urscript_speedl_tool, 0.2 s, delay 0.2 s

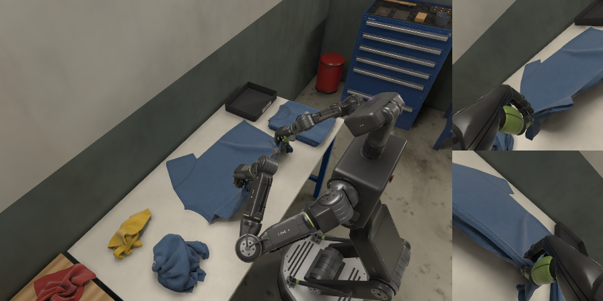R 223 1178 1134, 0 100 1, -83 -1 55, 1, tips 16 41 123, 21 57 125, 4 57 124, -12 52 122, -28 55 109. L 24 1058 807, -1 100 1, 80 1 -60, 0, tips 15 -42 123, 21 -55 125, 4 -54 125, -12 -51 122, -28 -53 110. Base. Camera 1294, -4 73 69, 100 6 0

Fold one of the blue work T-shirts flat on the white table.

speedl(in_tool([-0.004, 0.019, 0.010, 0.02, 0.00, 0.00]), a=5) # right
rq_move(254) # right
set_thumb([0.000, 0.000, 0.000]) # right
set_index([0.000, 0.000, 0.000]) # right
set_middle([0.000, 0.000, 0.000]) # right
set_ring([0.000, 0.000, 0.000]) # right
set_little([0.000, 0.000, 0.000]) # right
speedl(in_tool([0.003, -0.020, 0.007, -0.02, 0.00, 0.00]), a=5) # left
rq_move(255) # left
set_thumb([0.000, 0.000, 0.000]) # left
set_index([0.000, 0.000, 0.000]) # left
set_middle([0.000, 0.000, 0.000]) # left
set_ring([0.000, 0.000, 0.000]) # left
set_little([0.000, 0.000, 0.000]) # left
set_base([0.003, 0.001, 0.00])
